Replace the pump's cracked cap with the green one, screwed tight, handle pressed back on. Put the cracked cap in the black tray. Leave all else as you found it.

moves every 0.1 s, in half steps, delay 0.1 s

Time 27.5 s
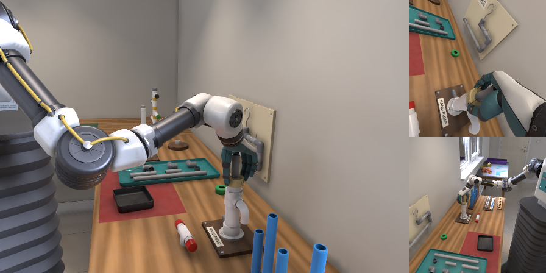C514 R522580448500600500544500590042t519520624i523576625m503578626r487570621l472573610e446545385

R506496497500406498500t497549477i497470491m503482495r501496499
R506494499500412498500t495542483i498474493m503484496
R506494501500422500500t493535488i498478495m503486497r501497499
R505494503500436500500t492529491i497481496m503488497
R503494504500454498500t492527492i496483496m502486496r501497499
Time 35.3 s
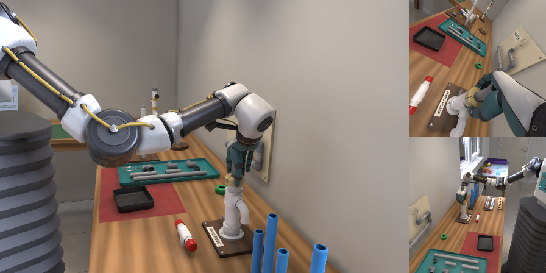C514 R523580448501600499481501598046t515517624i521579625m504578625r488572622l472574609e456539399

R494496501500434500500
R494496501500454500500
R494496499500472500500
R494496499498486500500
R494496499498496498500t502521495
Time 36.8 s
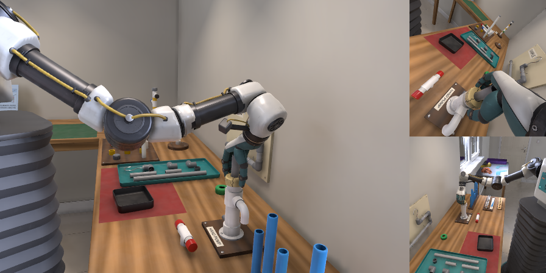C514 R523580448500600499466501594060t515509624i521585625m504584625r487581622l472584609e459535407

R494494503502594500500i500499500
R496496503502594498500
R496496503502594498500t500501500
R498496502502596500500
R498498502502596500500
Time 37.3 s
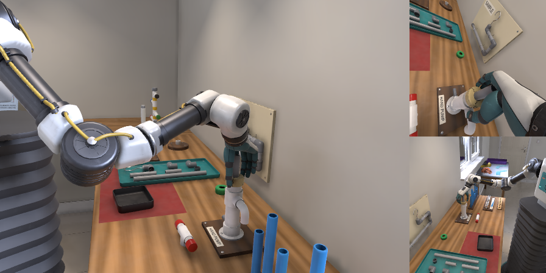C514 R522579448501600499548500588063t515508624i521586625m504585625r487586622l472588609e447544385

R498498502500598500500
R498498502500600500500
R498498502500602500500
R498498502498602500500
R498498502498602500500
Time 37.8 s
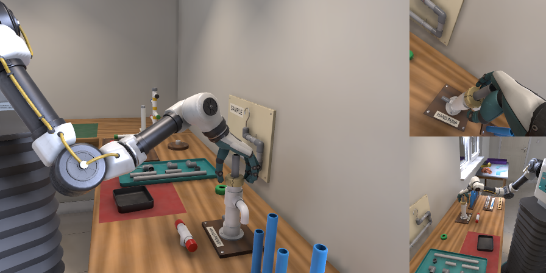C514 R522579448500600501598499518062t515508624i521586625m504585625r487586622l472588609e436557396

R498498502498602500500
R496498501498604502500
R496498501498602502500
R496498503498604502500
R496498503498604502500
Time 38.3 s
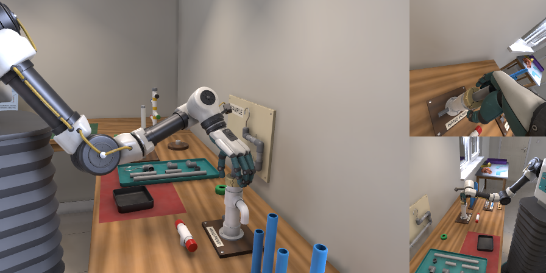C514 R522579448501600501574500433062t515508624i521586625m504585625r487586622l472588609e436557424

R496496503498596500500
R496496501498582500500
R496494501500566500500
R496494499500548500500
R496494499500528500500
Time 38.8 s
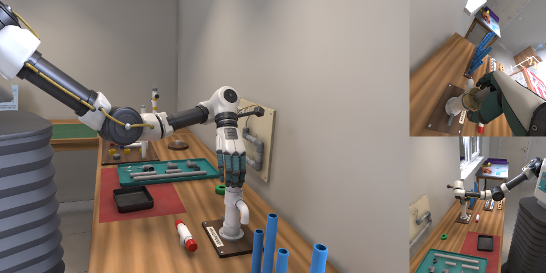C514 R522580448501600500509500400062t515508624i521586625m504585625r487586622l472588609e446543440

R496496501500512500500
hold
hold
hold
R498496500500498502500t500512500i500489500m500489500r500490500l500489500
R500498500500492502500t500513500i500488500m500488500r500488500l500487500
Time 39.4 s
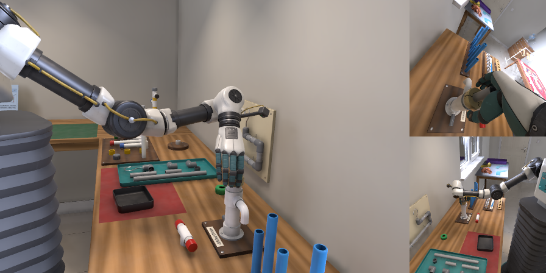C514 R522580448500600500500500400061t515509624i521585625m504585625r487586622l472587609e448540442

R500498500502472500500t500512500i500488500m500488500r500488500l500489500
R498498500502450500500t501503500i500499500m501502500r500497500l500498500
R498498500500428500500t501511498i500496499m501501499
R498498500500412500500t502520496i500491498m501498498
R498496498500402500500t501520496i500490498m500496499
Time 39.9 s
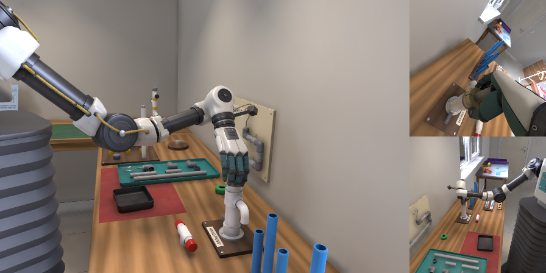C514 R523580448499600500540501409047t515516624i521578625m504578625r487574622l472576609e443547437

R498496498500400498500t501521496i499486498m500493499r500497500l500498500
R498496498502398498500
R498496498502396498500t501521496m500493499
R498496498500396500500
R498496498500396500500
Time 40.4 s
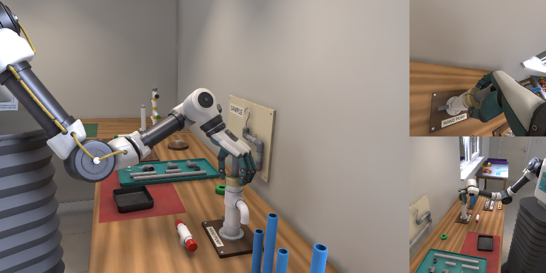C514 R523580448500600500597500476046t516517624i521578625m504576625r487572622l472574609e435559417

R498496500502398500500
R498496500502398500500
R498496500502398500500
R498496500502398500500
R498496500502402502500t499521496i500487498
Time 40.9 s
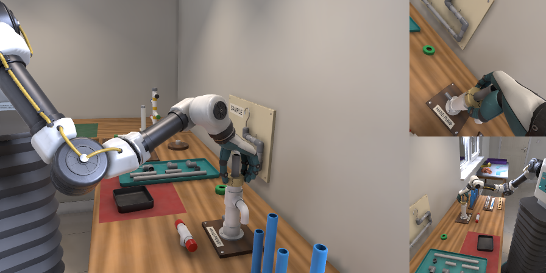C514 R523580448500600499578500562046t516517624i520578625m504577625r487571622l472574609e440552390

R498496500502404502500
R498496500502406500500
R498496500502408500500
R498496498500408500500
R498496498500406500500
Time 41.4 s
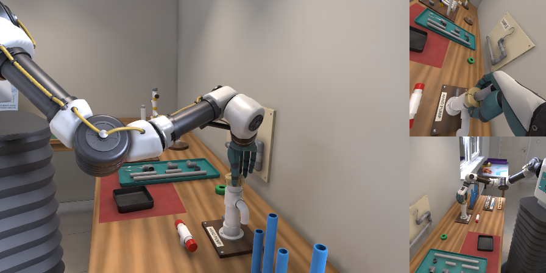C514 R523580448500600500505500600046t515517624i521578625m504577625r487571622l472574609e451542390

R498496500500410500500
R498496500500420500500
R496496501500436500500
R496496501498454500500
R496496501498470500500
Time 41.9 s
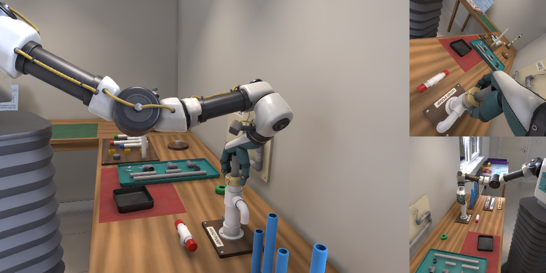C514 R523580448500600501439499580046t515517624i521578625m504577625r487571622l472574609e462530414

hold
hold
hold
R496496501500502500500t499516497i500489499m500494499
R496496501500508500500t500506500i500496500m500498500
R496496499500528500500t500499500i500501500m500501500r500501500l500501500
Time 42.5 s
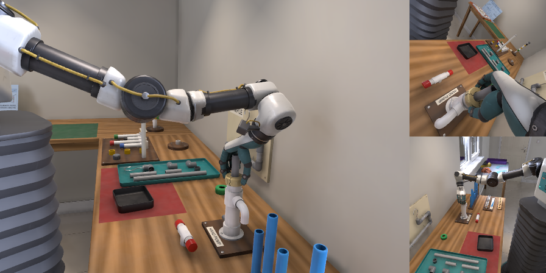C514 R523579448500600500433500574046t515517624i521578626m504577625r487571622l472574609e465524421

R496498499500548500500t500497500i500503500m500503500r500503500l500503500
R495498497500566500500t500496500i499505500m500505500r500506500l500506500
R496496499500578500500t500492500i499508500m500508500r500514500l500512500
R494494499500588500500i500505500m500505500
R494494501500594500500t500496500i500501500l501506500
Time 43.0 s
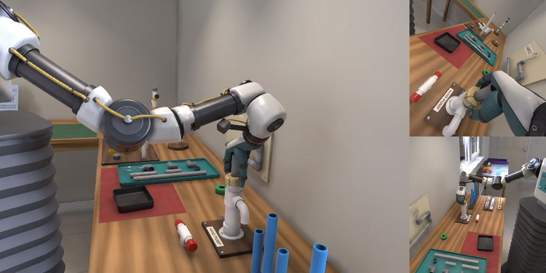C514 R523580448500600500472500596058t515511624i521585626m504583626r487579622l472582610e458537403

R494496501500596500500t500499500l501502500
R496496503502594500500
R496498503502594500500t500501500
R496498503500594500500
R496498503500598500500
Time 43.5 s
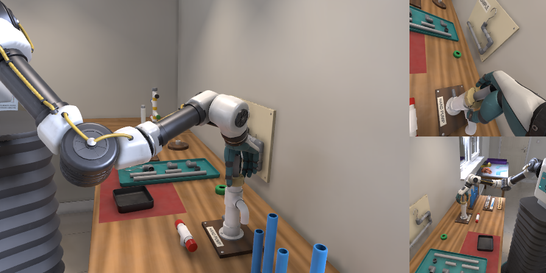C514 R523579448499600500553500585063t515508624i521586626m504585626r487586622l473588609e445545385

R498498502500600500500
R498498500498602500500
R498498500498604500500
R498498502498602500500
R498498502498602500500
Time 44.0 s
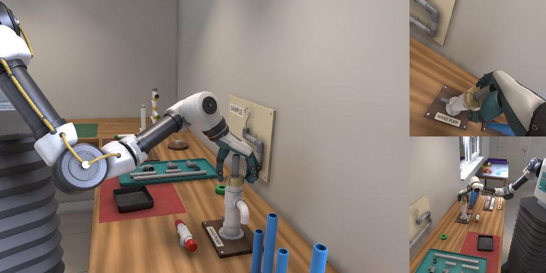C514 R523579448500600501599500511063t515508624i521586626m504585626r487587622l473588609e436558401

R498498502496602503500
R496498501496604503500
R496498501498604502500
R496498503498602502500
R496496503498596502500
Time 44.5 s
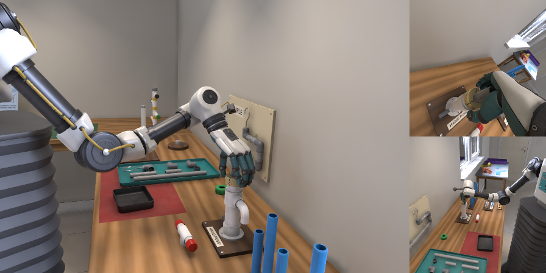C514 R523579448500600501569500428063t515508624i521586626m504585626r487587622l473588609e438555428

R496494501498584500500
R496496499498568500500
R496496499500550500500
R496494501500532500500
R496494501
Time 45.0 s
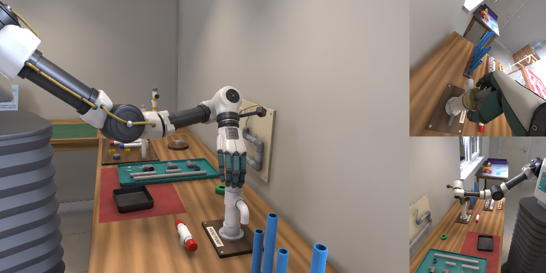C514 R523580448500600500507500400063t515508624i521586626m504585626r487587622l473588609e447541441

hold
hold
hold
R496498501500498500500t500509500i500492500m500490500r500491500l500492500
R496498499500492500500t500512500i500490500m500488500r500489500l500489500
R496496499500474500500t500511500i500489500m500487500r500488499l500490499
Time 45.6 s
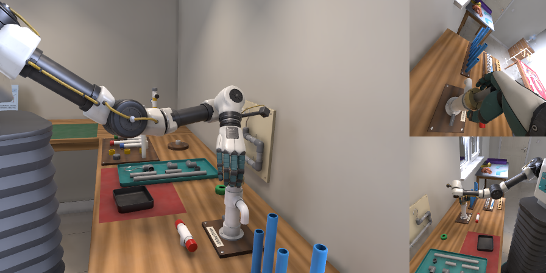C514 R523579448500600500502500400058t515510625i521584626m504583626r487584622l473585610e448539442

R498496498502452500500t500498500i500498500m500498500r500494499l500493499
R498496500502428500500t500507499i500497499m501498499r500496500l500497500
R496496501500412500500t500516497i500493498m501497498
R496496501500404498500t501523496i500489498m501494498
R498496500500400498500
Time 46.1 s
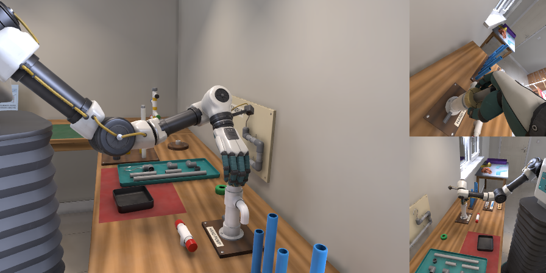C514 R523580448499600500549501413047t516515624i521578625m504576626r487572622l473574609e441551434

R498496498500398500500t500522496i500487498m500491498r500498500l500498500
R498496498500398500500
R498496498502398500500i499487498
R498496500502400500500
R498496500502398500500
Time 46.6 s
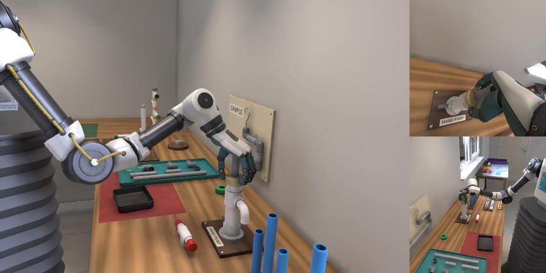C514 R523580448499600500599501485045t516516624i522578625m503576625r487570622l473572609e435559411

R498496500502398500500
R498496498502398500500
R498496498500398500500
R498496498500402500500
R498496500502406502500
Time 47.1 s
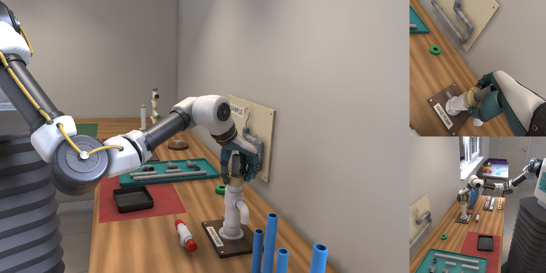C514 R523579448500600499572500570045t516517624i521578625m503576626r487570622l473572609e442549386

R498496500502408502500
R498496498502408502500
R498496498500408500500
R498496498500404500500
R498496500500408500500
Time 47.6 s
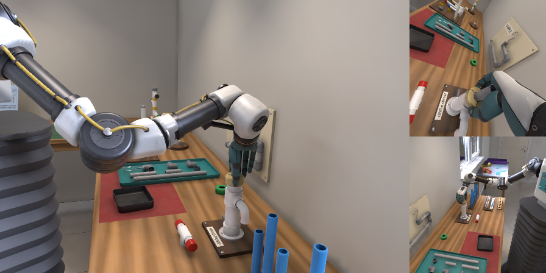C514 R523579448500600500496500600045t515517624i521578625m503576626r487570622l473572609e454540394

R498496500500420500500
R496496501500438498500
R496496499500456498500
R496496499500472500500
hold
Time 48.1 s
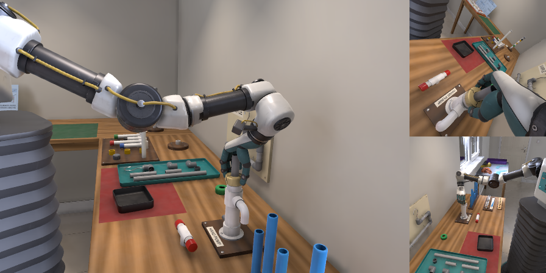C514 R523579448500600501437499577045t516517624i521578625m503576626r487570622l473572609e464527418

Rt499521496m501491498
hold
hold
R494496501500502500500t500510498i500493499m501495499
R496496501500508500500t501500500i499500500m500499500
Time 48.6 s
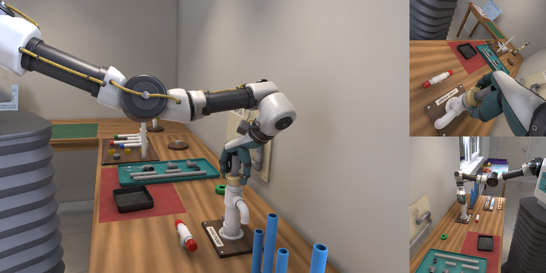C514 R523579448500600500433499574045t515517624i521578625m503577626r487570622l473572609e465524421

R496496499500528500500t500498500i500502500m500502500r500502500l500502500
R496496499500548498500t500497500i500504500m499504500r500505500l500505500
R495496497500566500500t500491500i500509500m500510500r500515500l500514500
R495496497500578500500t500493500r500514500l500511500
R494496499500588500500i500502500m501504499
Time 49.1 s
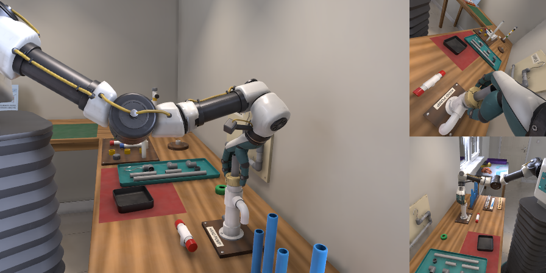C514 R523579448500600500458500591056t515512624i521584626m503582626r487577622l472579610e460534408

R494496501502594500500l500504500
R496496503502594500500
R496496503502594500500t500501500
R496496503500594500500
R496498503500594500500l500501499
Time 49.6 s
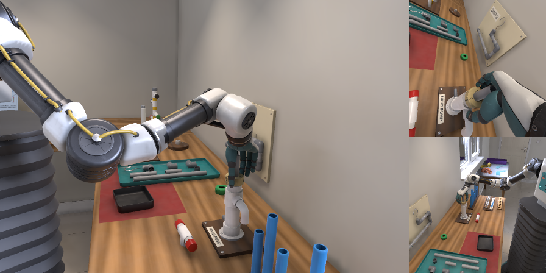C514 R523579448500600500539500592063t515507624i521586626m504586625r487586622l472589609e447544385

R498498502500598500500
R498498500500600500500l500502499
R498498500500602500500
R498498502498602500500
R498498502498604502500
